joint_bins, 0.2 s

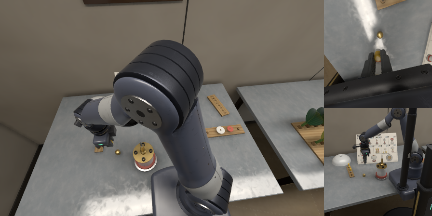R joints -56 30 96 0 54 146, 291 341 169, 0 0 -100, 100 0 0, 14. Torso joints 512. Base. Head -7 53. Camera 14 146 750, 60 -7 -80, -12 -99 0

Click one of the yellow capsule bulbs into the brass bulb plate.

133 104 155 128 125 123 1 128 128 128 128 128 128
